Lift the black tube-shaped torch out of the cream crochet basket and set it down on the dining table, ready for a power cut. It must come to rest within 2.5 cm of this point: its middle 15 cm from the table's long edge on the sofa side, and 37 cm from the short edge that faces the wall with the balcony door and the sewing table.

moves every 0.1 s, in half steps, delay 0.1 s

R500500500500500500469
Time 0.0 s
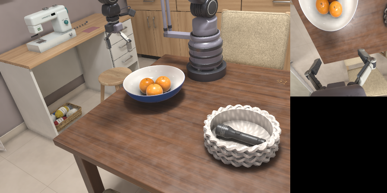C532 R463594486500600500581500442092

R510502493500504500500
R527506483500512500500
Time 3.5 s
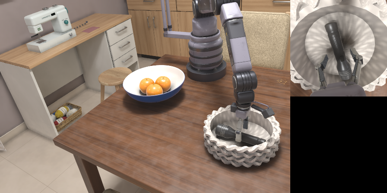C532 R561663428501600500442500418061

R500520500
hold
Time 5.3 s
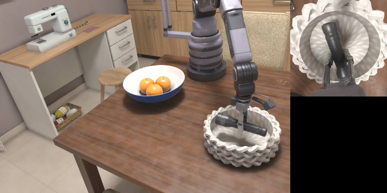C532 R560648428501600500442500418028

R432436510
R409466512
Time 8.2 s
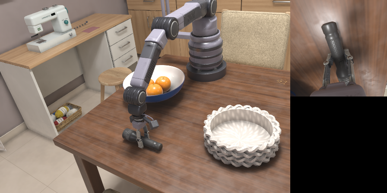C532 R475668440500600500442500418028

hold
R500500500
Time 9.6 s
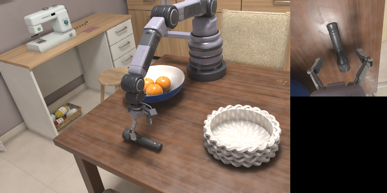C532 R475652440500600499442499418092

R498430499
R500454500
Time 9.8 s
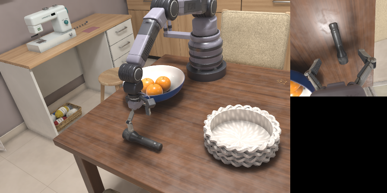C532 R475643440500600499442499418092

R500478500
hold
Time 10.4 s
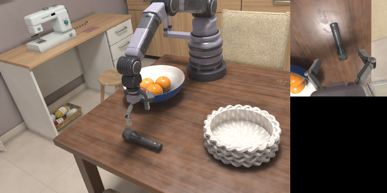C532 R475641440500600500442499418092

hold
hold
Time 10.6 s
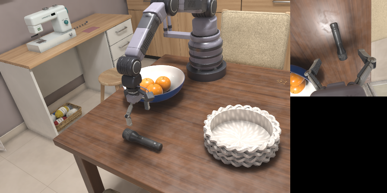C532 R475641440500600500442499418092

hold
hold
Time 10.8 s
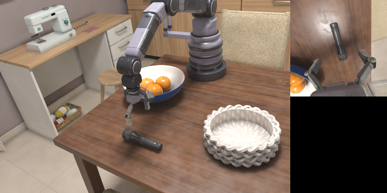C532 R475641440500600500442499418092

done
